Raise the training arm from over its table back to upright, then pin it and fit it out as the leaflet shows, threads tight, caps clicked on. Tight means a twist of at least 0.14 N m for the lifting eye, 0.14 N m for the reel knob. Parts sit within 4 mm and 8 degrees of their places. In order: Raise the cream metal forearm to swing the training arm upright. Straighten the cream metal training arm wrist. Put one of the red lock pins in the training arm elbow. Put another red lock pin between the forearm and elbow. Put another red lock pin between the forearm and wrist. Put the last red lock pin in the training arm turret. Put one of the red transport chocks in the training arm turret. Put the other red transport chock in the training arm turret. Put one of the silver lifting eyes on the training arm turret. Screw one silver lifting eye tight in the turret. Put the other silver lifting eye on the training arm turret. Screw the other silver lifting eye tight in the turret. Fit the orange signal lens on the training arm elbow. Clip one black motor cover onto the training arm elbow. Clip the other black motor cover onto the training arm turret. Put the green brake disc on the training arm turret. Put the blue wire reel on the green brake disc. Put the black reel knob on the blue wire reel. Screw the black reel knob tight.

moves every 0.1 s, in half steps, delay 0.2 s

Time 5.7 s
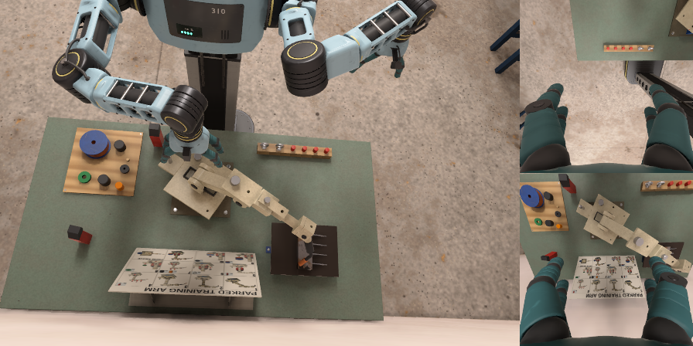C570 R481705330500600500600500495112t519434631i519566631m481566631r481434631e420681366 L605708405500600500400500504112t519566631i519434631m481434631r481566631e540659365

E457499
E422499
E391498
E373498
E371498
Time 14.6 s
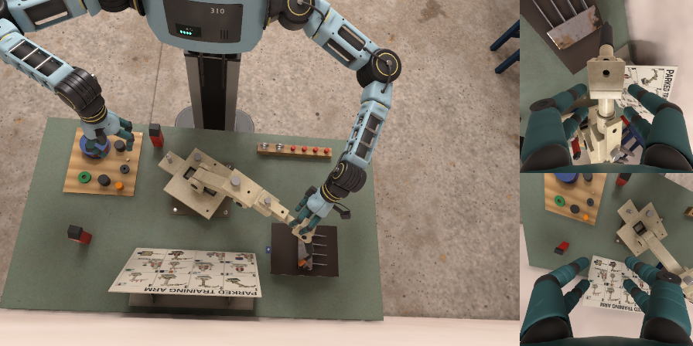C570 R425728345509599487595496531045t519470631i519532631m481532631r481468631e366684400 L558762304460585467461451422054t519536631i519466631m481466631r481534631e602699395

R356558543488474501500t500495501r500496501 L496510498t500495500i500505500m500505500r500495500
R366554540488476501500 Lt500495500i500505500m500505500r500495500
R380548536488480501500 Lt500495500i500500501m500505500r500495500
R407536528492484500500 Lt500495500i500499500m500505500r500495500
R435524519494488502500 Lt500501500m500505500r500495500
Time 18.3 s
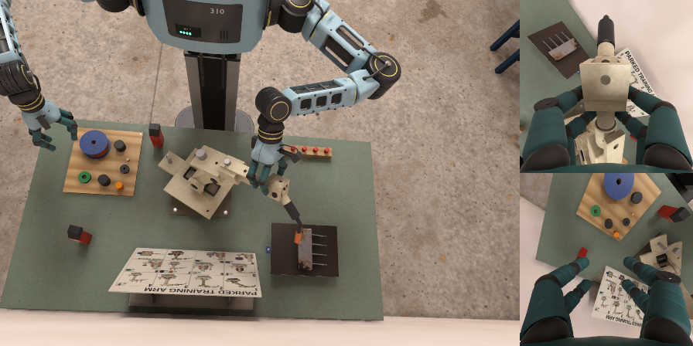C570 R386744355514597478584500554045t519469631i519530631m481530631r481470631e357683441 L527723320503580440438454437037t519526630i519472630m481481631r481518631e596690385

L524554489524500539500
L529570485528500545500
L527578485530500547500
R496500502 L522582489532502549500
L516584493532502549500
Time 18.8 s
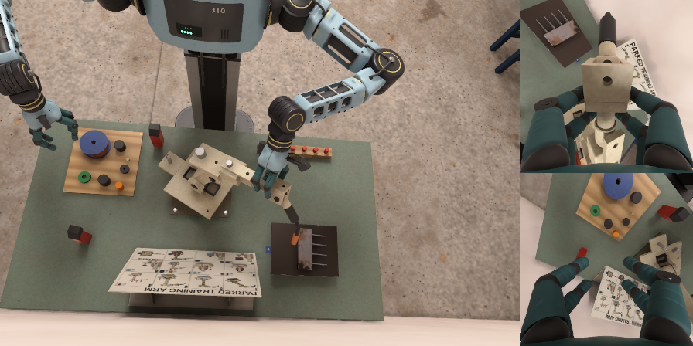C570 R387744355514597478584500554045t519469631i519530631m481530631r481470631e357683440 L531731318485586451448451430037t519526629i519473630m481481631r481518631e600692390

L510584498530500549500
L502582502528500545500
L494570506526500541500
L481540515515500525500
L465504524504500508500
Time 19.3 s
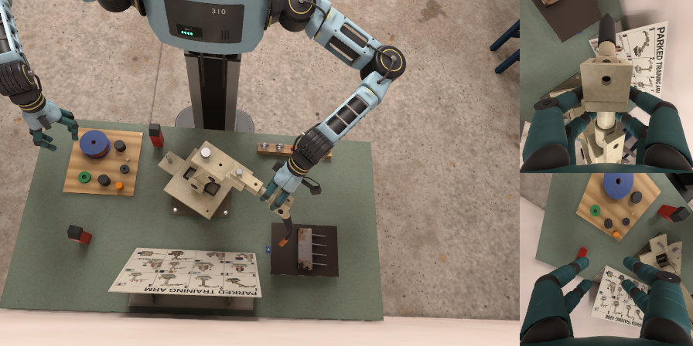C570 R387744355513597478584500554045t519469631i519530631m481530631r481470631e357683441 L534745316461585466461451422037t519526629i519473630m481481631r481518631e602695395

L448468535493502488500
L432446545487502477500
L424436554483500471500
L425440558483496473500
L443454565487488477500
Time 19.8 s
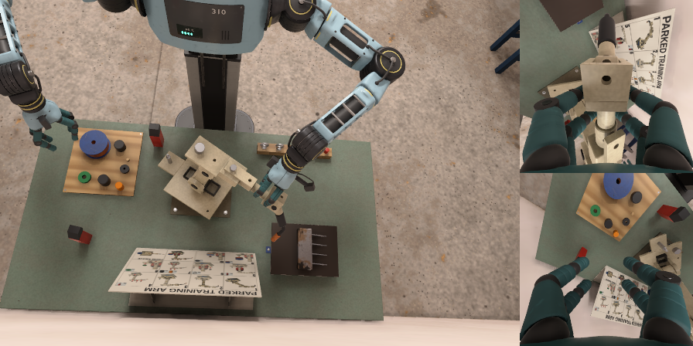C570 R386744355513597478584500554045t519469631i519530631m481530631r481470631e357683441 L528743320462586465461451422037t519526629i519473630m481481631r481518631e602696395

L465468570493476484500
L488482579498462492500e500490496
L506492584500452498500
L520492583500448498500
L520496583502448500500
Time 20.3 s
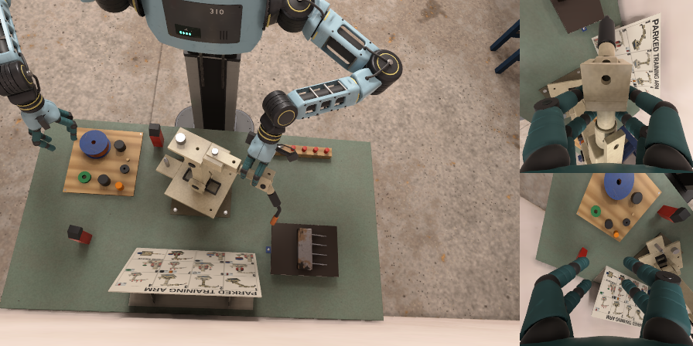C570 R385744355514597478584500554045t519469631i519530631m481530631r481470631e357683441 L520735331480587454465450420037t519526629i519473630m481481631r481518631e600694391

L514496575506454500500
L509496564514460499500
L506496542528474497500
L503494524540484496500
L502494508550494498500
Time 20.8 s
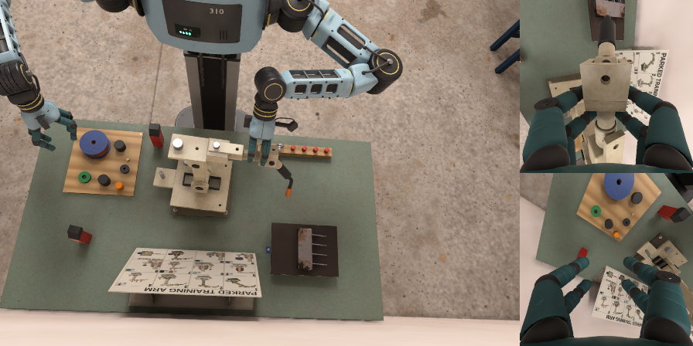C570 R386744355514597478584500554045t519469631i519530631m481530631r481470631e357683441 L523735345496588453493453412037t519526629i519473630m481481631r481518631e600694391

L502494500554498497500
L502494500556500499500
L502494500552500500500
L502494500536500500500
hold
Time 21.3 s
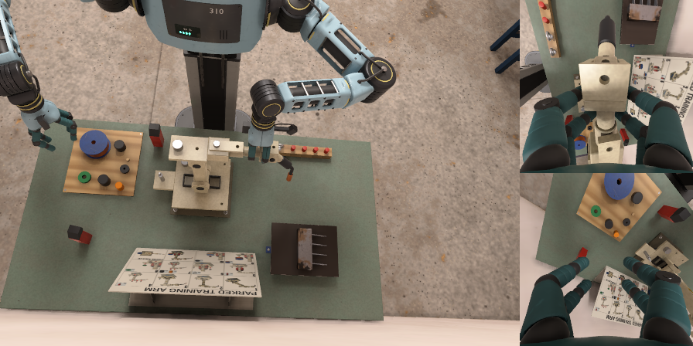C570 R386744355514597478584500554045t519469631i519530631m481530631r481470631e357683441 L524735347500599485496485401037t519526629i519473631m481481631r481518631e594693384

L502494504508500500500
hold
hold
hold
hold
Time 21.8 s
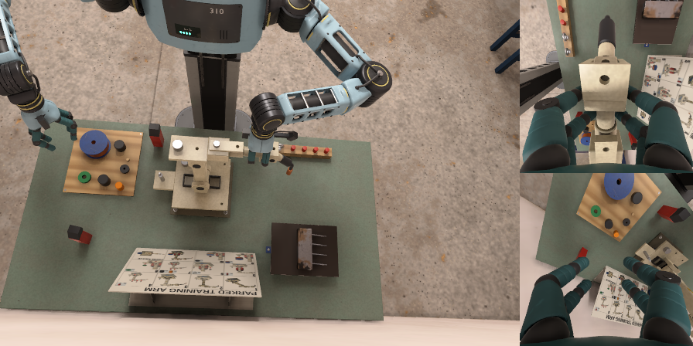C570 R386744355514597478584500554045t519469631i519530631m481530631r481470631e357683441 L524735346500600498496498400037t519526629i519473631m481481631r481518631e591694381

hold
R502496508
R504496508
hold
hold
Lt500474490i500542478m500540474r500461475
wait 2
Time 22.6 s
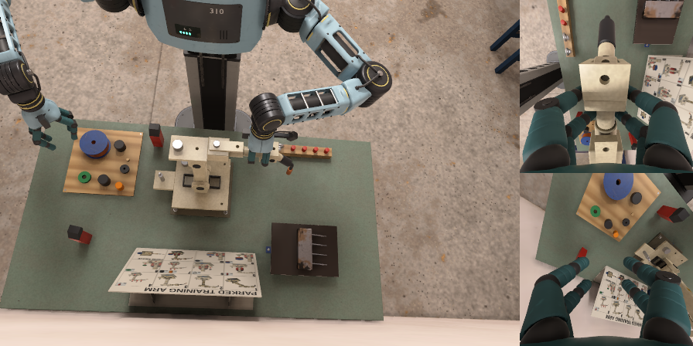C570 R386744355514597478584500554045t519469631i519530631m481530631r481470631e357682441 L524735346500600498496498400037t519526629i519473631m481481631r481518631e591694380

L502494504506500502500
L502494504510500502500
L502494504510500500500
L502494504506500500500
hold
hold
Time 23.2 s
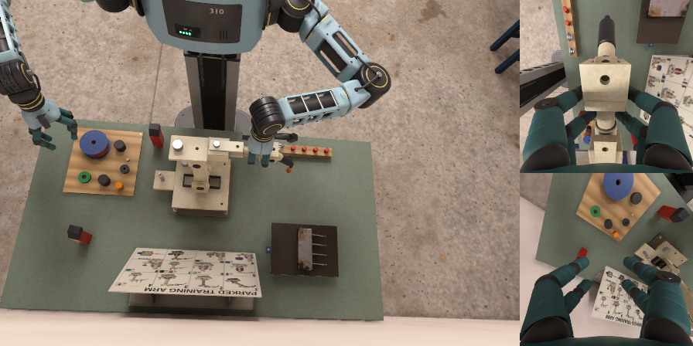C570 R386744355514597478584500554045t519469631i519530631m481530631r481470631e357682441 L524735346500600503496503400037t519526629i519473631m481481631r481518631e591694380

hold
L502498504t500486496i500524492m500523490r500478490
L502496504t500501500i500501500m500499500r500501500
Lt500502500i500498500m500498500r500502500
Lt500503500i500496500m500496500r500503500
L502490502t500509501i500490500m500484500r500515500
L504480502t500511501r500518499
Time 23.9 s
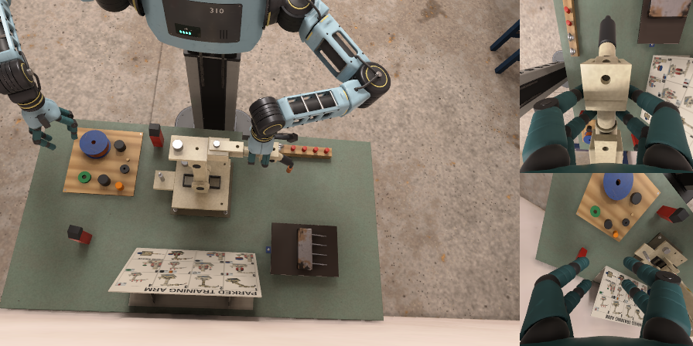C570 R386744356514597478584500554045t519469631i519530631m481530631r481470631e357682441 L524735347500600503496503400042t519529630i519471631m481479631r481521631e590694380

L512462501500500506500t500507501i500496500m500489500r500513500
L524444501501500514500t500495501i500505500m500501500r500499500
L550430500501500528500t500495500i500505500r500495500
L576430500500500542500t500495500i500505500
L602454499501500556500i500504500m500504500r500497500
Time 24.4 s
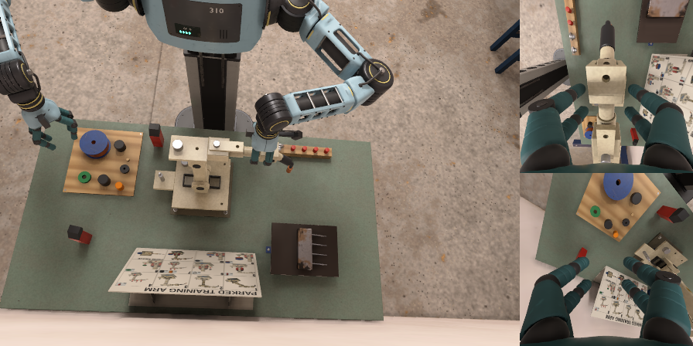C570 R386744356514597478584500554045t519469631i519530631m481530631r481470631e357683441 L525728346496600503496503400053t519535631i519466631m481466631r481534631e592692381

L614486501501500566500t500493499i500511498m500511498r500489498
L610536501501498572500t500497500i500505500m500505499r500495500
L594578500500498574500t500499500i500498500m500498500r500502500
L564602499497496566500t500502501i500495501r500505501
L532608498497496554500t500499500i500499500m500499500r500501500
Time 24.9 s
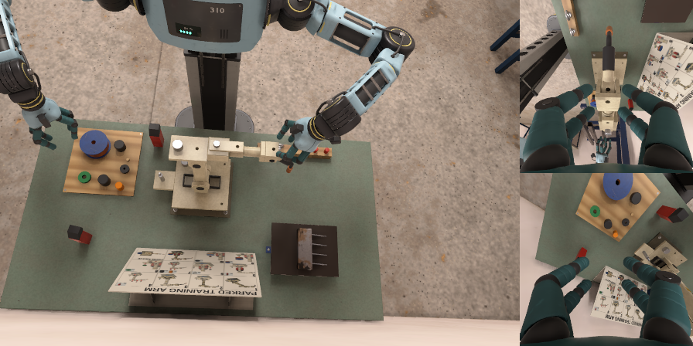C570 R386744356514597478584500554045t519469631i519530631m481530631r481470631e357683441 L544725347456590505495503400038t519529631i519474630m481475630r481526630e607689404

L502594500498496536500t500496499i500508499m500508499r500492499
L484576503499498522500t500495500i500504500m500504500r500496500
L476552503t500496500i500504500m500504500r500496500
L478532505t500496501i500504501m500503501r500496501
L486516505t500496500m500504500
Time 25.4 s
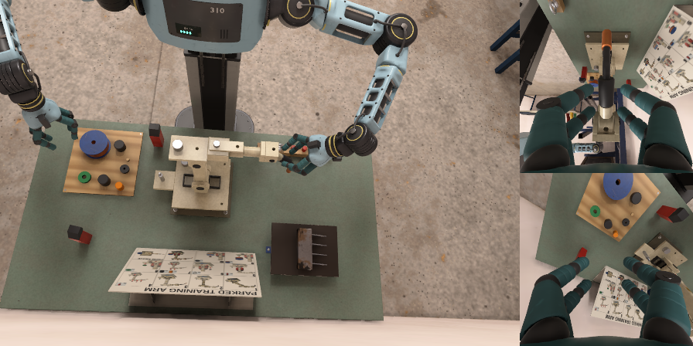C570 R386744356514597478584500554045t519469631i519530631m481530631r481470631e357683441 L547743346430571504496501400034t519526631i519475630m481476630r481524631e611688415

Lt500495500i500504500m500504500r500496500
Lt500495500i500505500m500505500r500495500
Lt500495500i500505500r500495500
Lt500501500i500505500m500504500r500499500
Lt500497499i500504499m500504499r500495499
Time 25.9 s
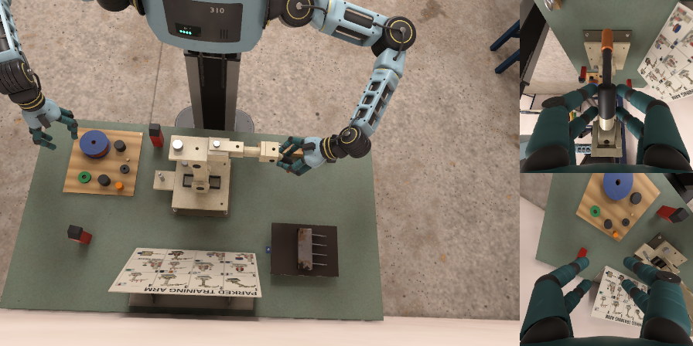C570 R386744356514597478584500554045t519469631i519530631m481530631r481470631e357683441 L545746346429571503496500400022t519519631i519481631m481481631r481519632e610690414

Lt500491497i500512495m500512495r500487495
Lt500485495i500520492m500520492r500478491
Lt500485494i500522490m500521490r500476489
Lr500477490
L502496502500500496500
L502494502500500492500m500521491
L504488502499500482500
L506484504499500472500
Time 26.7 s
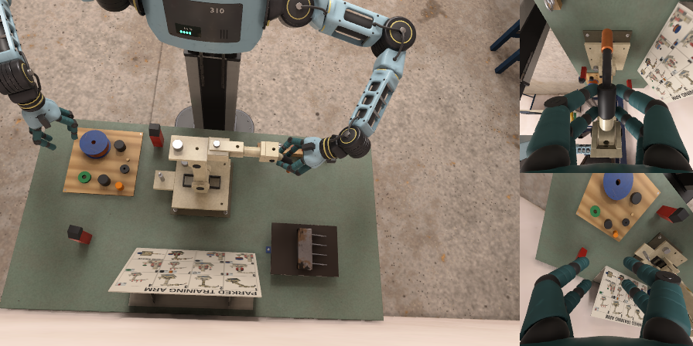C570 R386744356514597478584500554045t519469631i519530631m481530631r481470631e357683441 L545746346430571503496501400018t519518630i519483631m481483630r481518631e610690414

L508480504498500464500
L508476504498500458500
L506474504498500454500
L506472502498500450500
L504472502498498450500e488502459
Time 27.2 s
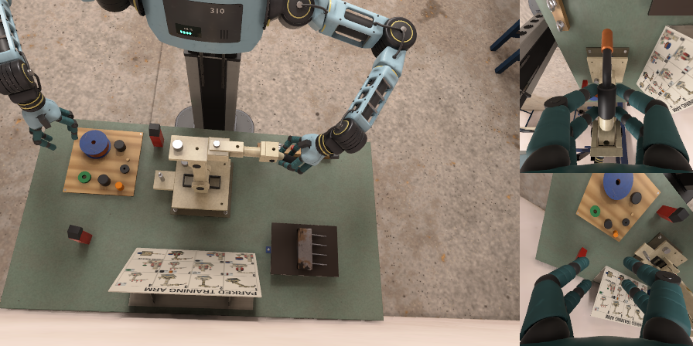C570 R386744355514597478584500554045t519469631i519530631m481530631r481470631e357683441 L547743346447585503496501400019t519518630i519483631m481483630r481518631e610689413

L502472502498498450500
L500472502498500452500
L498472502498500452500
L496474502498500456500
L496476502496500460500
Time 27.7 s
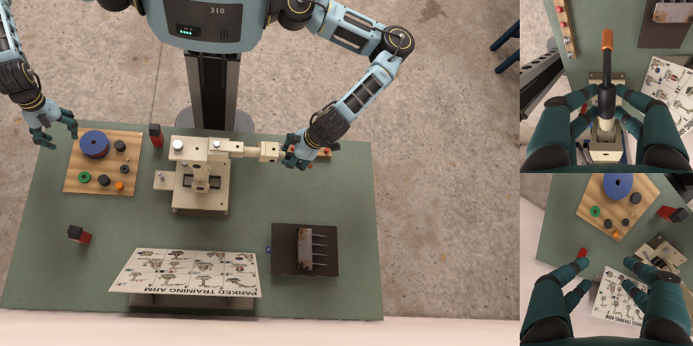C570 R386744356514597478584500554045t519469631i519530631m481530631r481470631e357683441 L548739346478598502496501400019t519518630i519483631m481483630r481518631e608690406

L496480502496500468500
L496484502499500478500
hold
L498494502500500494500
hold
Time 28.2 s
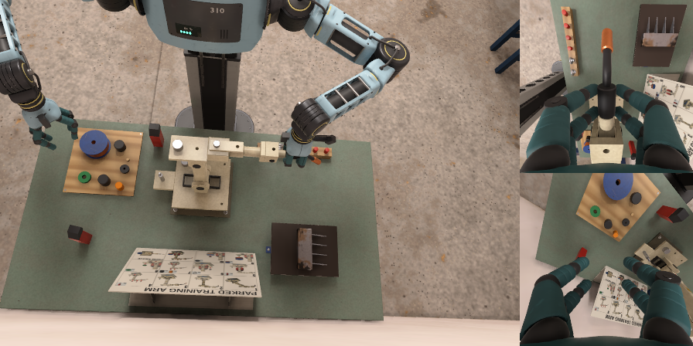C570 R386744356514597478584500554045t519469631i519530631m481530631r481470631e357683441 L549735346502600501497501400018t519518630i519483631m481483630r481518631e604691397

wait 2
Lt500490496i500517493m500516493r500483493
L498494502t500496499i500506498m500506498r500494498
Lt500501500i500499500m500499500r500501500
L498492502t500503500i500497500m500497500r500503500
L498484504t500505500i500496500m500496500r500505500
L500474504t500507500i500493500m500493500r500507500
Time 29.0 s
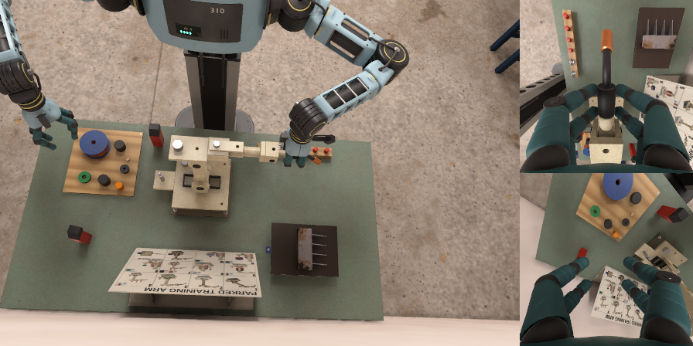C570 R386744356514597478584500554045t519469631i519530631m481530631r481470631e357683441 L549735346503600500497500400022t519519631i519481631m481481631r481519631e603691396

L502450504500500502500t500505500r500505500
L506426508500500506500t500500501i500501500m500501500r500499500
L519408517500500510500t500494499i500510498m500509498r500491498
L533408528501500514500t500497500i500503500m500503500r500497500
L554440545503500518500t500495499i500508498m500507499r500492498
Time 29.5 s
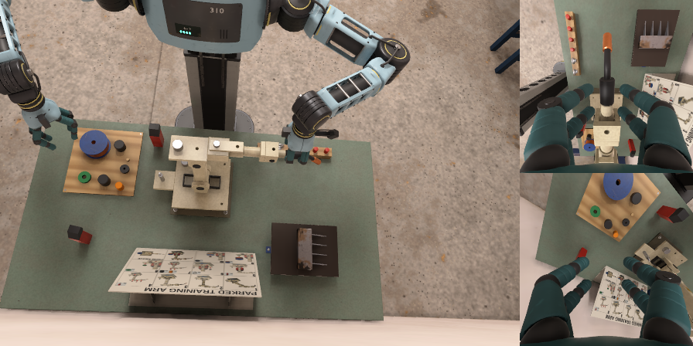C570 R386744356514597478584500554045t519469631i519530631m481530631r481470631e357683441 L549726346501600500497500400032t519525631i519476631m481476631r481524631e603690396

L571484559503500520500t500500501i500497501m500498501r500502501
L581540566503500522500
L583586568501500522500i500496501m500496501
L581614566501500524500t500501500
L577628562501500522500
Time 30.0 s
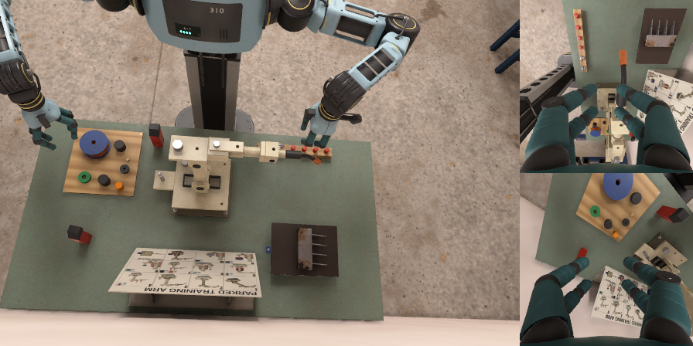C570 R386744356514597478584500554045t519469631i519530631m481530631r481470631e357683441 L560721356489599501497501400026t519521631i519479631m481480631r481521631e610684412

L571636559501500522500e495466596
L569640557501500522500e493476572
L567642557499500522500e492486544
L567644557499500522500e495494524
L565646555499500520500e500506504
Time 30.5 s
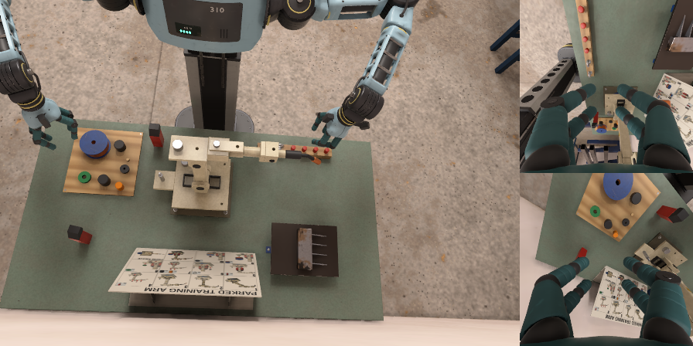C570 R386744356514597478584500554045t519469631i519530631m481530631r481470631e357682441 L574747367472596502496501400028t519522631i519478631m481478631r481522631e611677436

L563644553499500520500
L560644551499500520500
L560646551501500518500
L558646549501500518500
L556644547501500518500
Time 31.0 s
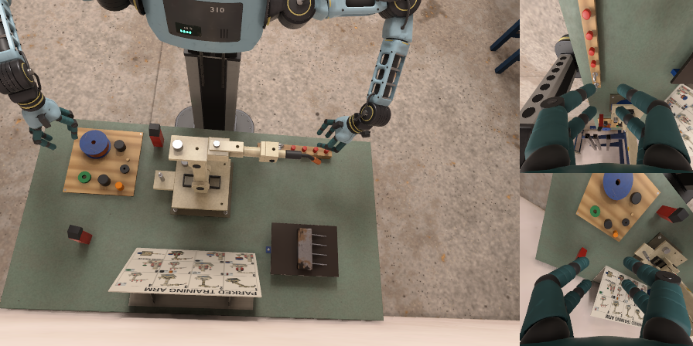C570 R386744356514597478584500554045t519469631i519530631m481530631r481470631e357682441 L586777377456590503496501400028t519522631i519478631m481478631r481522631e611678436

L552634544499500516500
L548620538499500514500
L535592530498500510500
L525564521498500506500
L513534513
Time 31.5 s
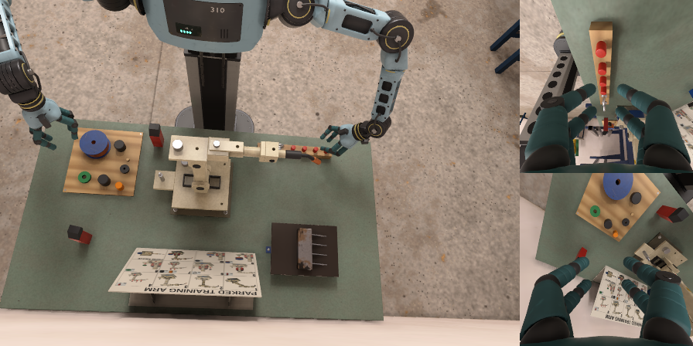C570 R386744356514597478584500554045t519469631i519530631m481530631r481470631e357682441 L596804386444583504496501400028t519522631i519478631m481478631r481522631e611691421

hold
hold
L500502502
hold
hold
hold
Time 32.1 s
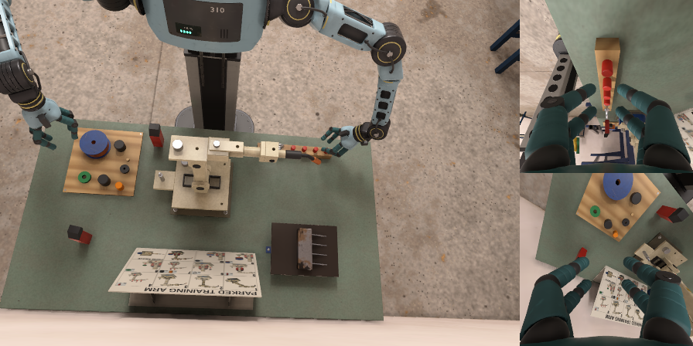C570 R386744356514597478584500554045t519469631i519530631m481530631r481470631e357682441 L599810388443582503496501400028t519522631i519478631m481478631r481522631e609698416

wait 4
L500504500
L500510500
L498522502
L496530502498498502500
L498536502
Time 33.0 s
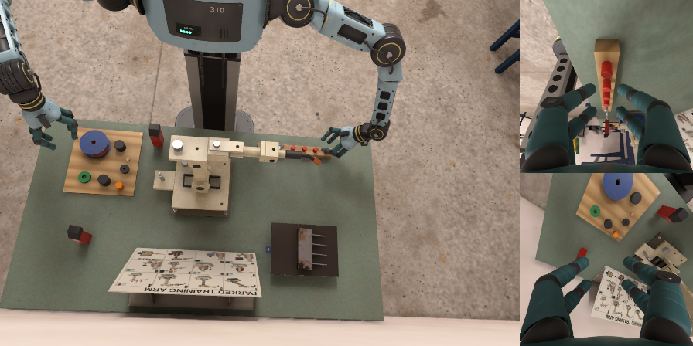C570 R386744356514597478584500554045t519469631i519530631m481530631r481470631e357682441 L599811388443582503496501400028t519522631i519478631m481478631r481522631e609699415

L498536502t500499500i500501500m500501500r500499500
L498530502t500495499i500507498m500507498r500493498
L498522502t500495500i500505500m500505500r500495500
L500512500500500498500t500495500i500505500m500504500r500495500
Lt500496501i500503501m500503501r500496501
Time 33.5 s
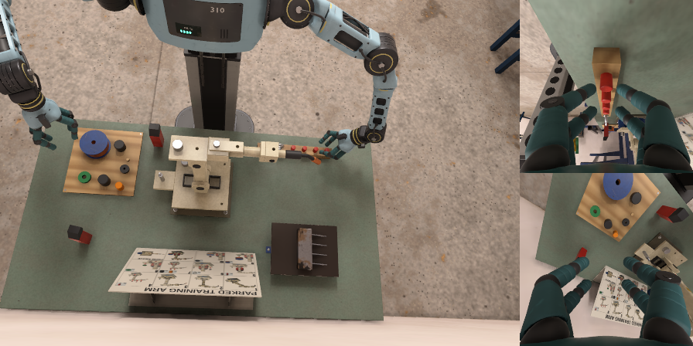C570 R386744356514597478584500554045t519469631i519530631m481530631r481470631e357682441 L598817388442581502496500400025t519521631i519480631m481479631r481520631e607704412

Lt500495500i500504500m500504500r500496500
L500500502t500499500i500501500m500505500r500495500
Lm500505500r500495500
Lm500505500r500495500
Lm500505500r500495500
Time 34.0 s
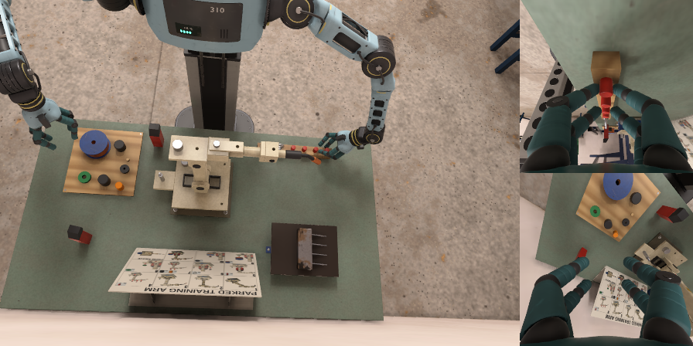C570 R386744356514597478584500554045t519469631i519530631m481530631r481470631e357682441 L598819388442582502496500400015t519515632i519484631m481486631r481513631e606706411

Lm500505500r500495500
Lm500505500r500495500
Lt500498499i500503499m500501499r500499499
Lt500492497i500511496m500508495r500491495
Lt500488496i500518493m500515492r500485492
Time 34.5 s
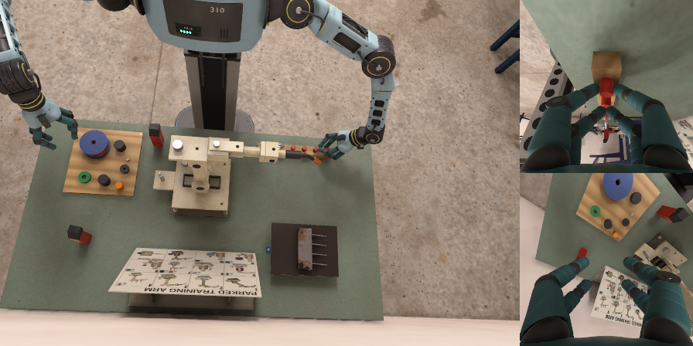C570 R386744356514597478584500554045t519469631i519530631m481530631r481470631e357682441 L598819388443582502496500400016t519516632i519484631m481492631r481507631e606706411

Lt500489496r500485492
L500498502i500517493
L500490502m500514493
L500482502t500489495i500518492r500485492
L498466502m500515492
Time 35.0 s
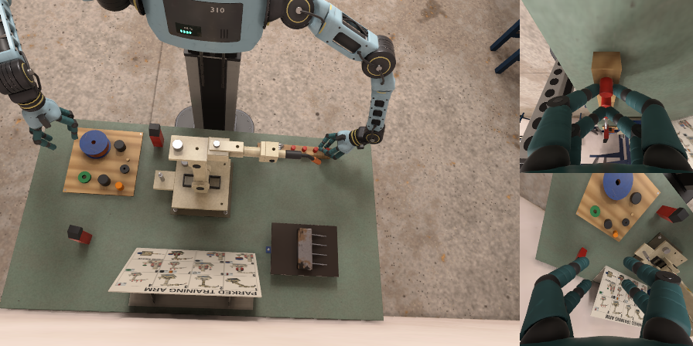C570 R386744356514597478584500554045t519469631i519530631m481530631r481470631e357682441 L598819388443582502496500400012t519514631i519485631m481494630r481505630e606706411

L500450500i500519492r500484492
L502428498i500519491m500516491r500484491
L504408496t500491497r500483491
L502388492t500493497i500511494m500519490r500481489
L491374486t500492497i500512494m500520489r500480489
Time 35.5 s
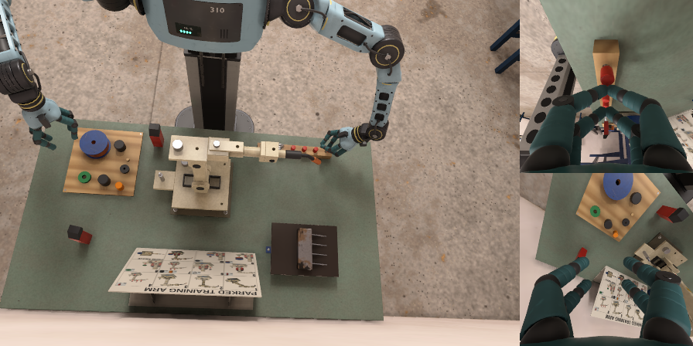C570 R386744356514597478584500554045t519469631i519530631m481530631r481470631e357682441 L598810387443582502497500400000t519507628i519496627m481494630r481505630e609699415

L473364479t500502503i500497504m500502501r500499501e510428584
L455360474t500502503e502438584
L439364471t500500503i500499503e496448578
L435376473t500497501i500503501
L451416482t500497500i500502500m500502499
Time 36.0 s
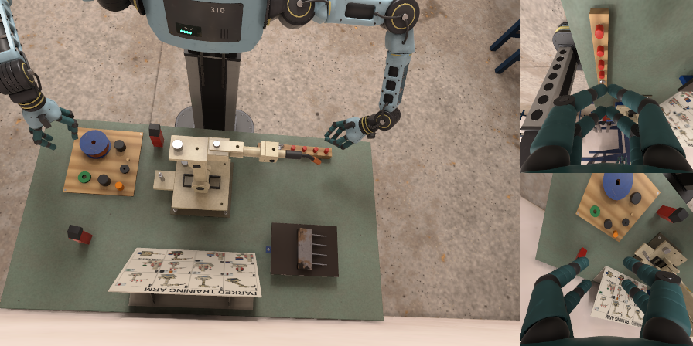C570 R386744356514597478584500554045t519469631i519530631m481530631r481470631e357683441 L594785384443582502497500400000t519509631i519493630m481493632r481507632e612684430

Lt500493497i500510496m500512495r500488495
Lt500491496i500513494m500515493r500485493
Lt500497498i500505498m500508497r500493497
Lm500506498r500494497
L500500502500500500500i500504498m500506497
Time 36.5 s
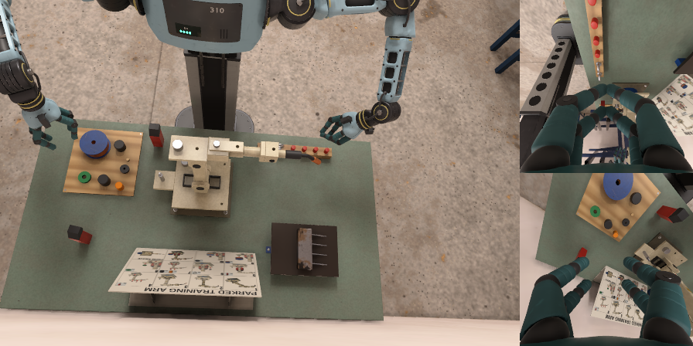C570 R386744356514597478584500554045t519469631i519530631m481530631r481470631e357683441 L587772381443582502497500400000t519506631i519495631m481494631r481506632e611678438

L502508504t500501499i500500499m500501498r500499498
L506518506t500509500i500491500m500491499r500509499
L512540509t500515500i500484500m500484499r500516499
L519562513i500485500m500485500r500515500
L525584517
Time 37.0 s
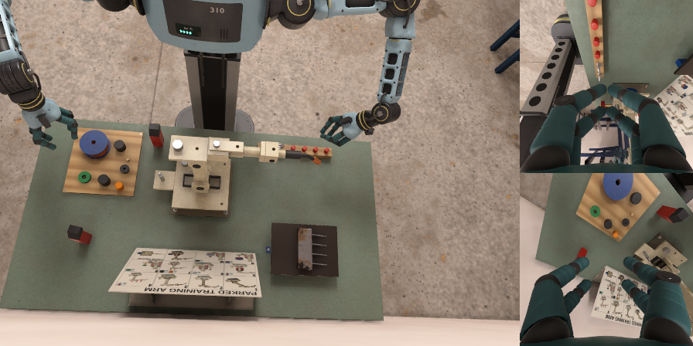C570 R386744356514597478584500554045t519469631i519530631m481530631r481470631e357683441 L587773381443582502496500400006t519512631i519490631m481490631r481510631e611679438

L531600521
L535612524
L537618524m500501500r500499500
L535614524m500501500r500499500
L531602523
